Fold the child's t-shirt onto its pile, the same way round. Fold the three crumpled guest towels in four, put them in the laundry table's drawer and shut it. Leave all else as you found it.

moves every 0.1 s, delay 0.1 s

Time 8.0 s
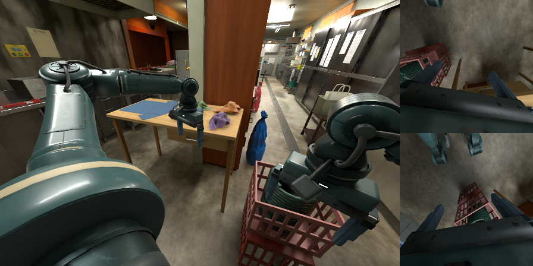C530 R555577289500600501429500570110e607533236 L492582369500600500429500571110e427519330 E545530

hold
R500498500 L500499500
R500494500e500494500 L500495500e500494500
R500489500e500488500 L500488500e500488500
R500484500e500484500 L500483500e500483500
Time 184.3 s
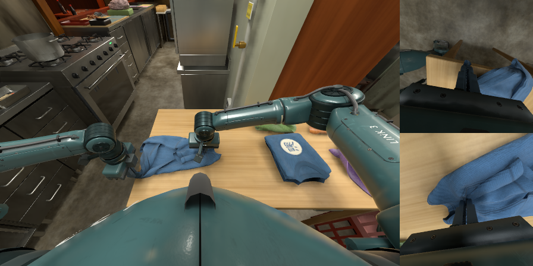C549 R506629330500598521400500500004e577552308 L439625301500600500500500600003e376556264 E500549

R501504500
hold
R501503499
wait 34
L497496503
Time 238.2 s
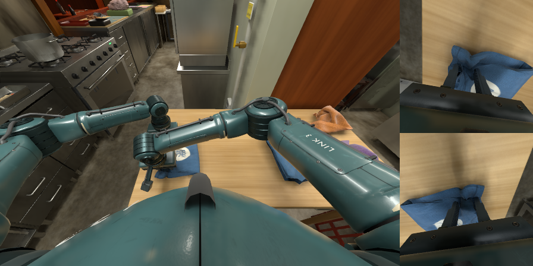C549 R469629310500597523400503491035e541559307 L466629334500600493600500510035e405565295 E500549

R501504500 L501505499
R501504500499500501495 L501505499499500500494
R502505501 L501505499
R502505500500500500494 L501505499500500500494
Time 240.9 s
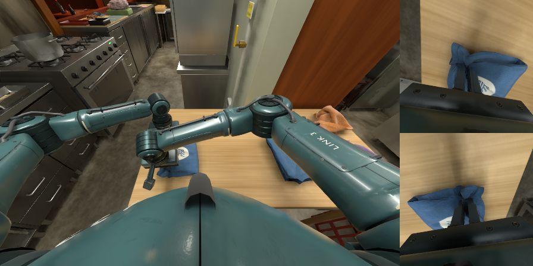C549 R471625310500597522400502491010e544557308 L468625334500600493600500510007e406564296 E500549

R504487500 L504487501
R504486500 L505486501
R505485501 L505486500
R506486500 L505486500
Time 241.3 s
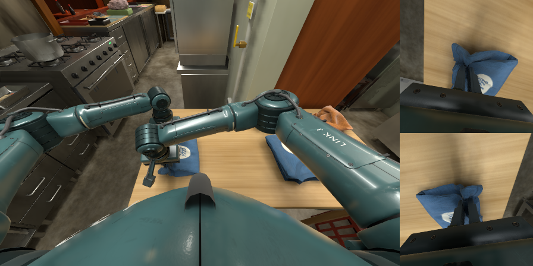C549 R473619310500597522400502491010e546554309 L470619334500600493600500510007e407562297 E500549

R506487500 L506487500
R507487500 L507487500
R507488500 L508488500
R507489500 L508489500
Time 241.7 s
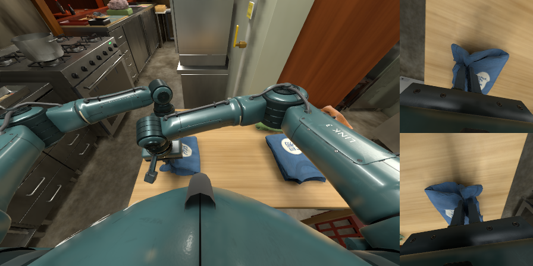C549 R476613310500597522400502491010e549551309 L473613334501600493600500510007e409560299 E500549

R507490500 L507491500
R507491500e507490502 L506492501
R506493500e504493501 L506494500
R503496500e502499500 L503497500
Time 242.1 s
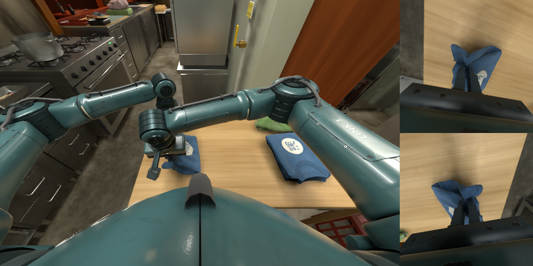C549 R479609310500597522400502491010e552548310 L476609334501600493600500510007e411558300 E500549

Re500499500
L500501500
L500500500
R500500500
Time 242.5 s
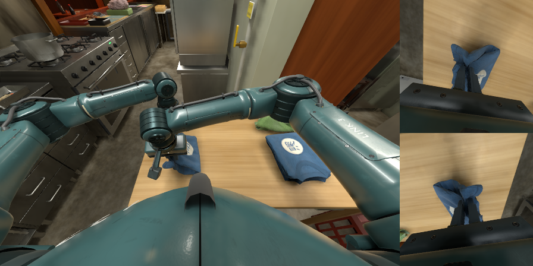C549 R479609310500598522400502491010e552548310 L477609334501600493600500510007e411558301 E500549

hold
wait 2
R503497501 L502497501500500501500
R505494502 L505494502
R507492503 L508492503
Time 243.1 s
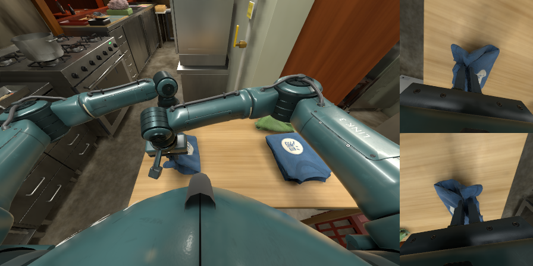C549 R480608310500597522400502490010e554547310 L477608334500600493600501510007e412557301 E500549

R508491503 L508491503
R508490503 L508490504
R508490503 L508490503
R507491504 L508492503
